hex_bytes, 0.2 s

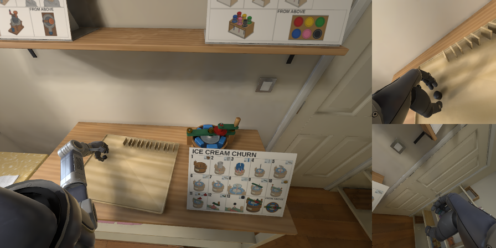R 472 318 116, 39 91 16, 52 -36 77, 41, tips 15 19 125, 21 75 126, 4 74 125, -12 74 122, -27 77 110. L -468 714 483, 0 100 0, 4 0 -100, 37, tips 15 -21 124, 23 -73 125, 7 -73 125, -10 -40 66, -21 -39 60. Base. Camera 1597, 0 69 72, 100 0 0

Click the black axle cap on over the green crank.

80080080080080080092E8008008008008008008008008008008008008008008007FF7FE854800800800B347FE7BE800800836800800841801800800800800800800800800800
